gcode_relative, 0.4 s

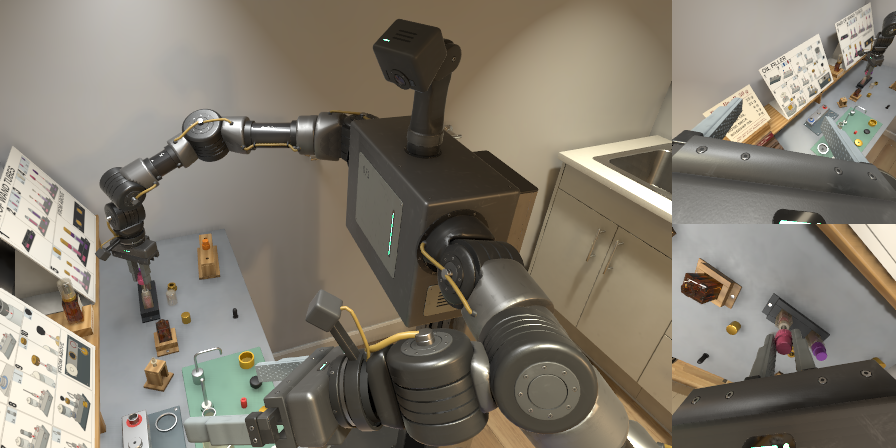R 634 -379 124, 0 0 -100, 80 -60 0, 23. L 453 410 558, 77 -49 -42, -63 -69 -36, 110. Base. Camera 464 736 978, -27 -79 -55, -95 30 3

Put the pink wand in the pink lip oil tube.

T1 G91 G1 X-1.0 Y0.5 Z-28.9 A0.0 B0.0 C0.0 S0.4
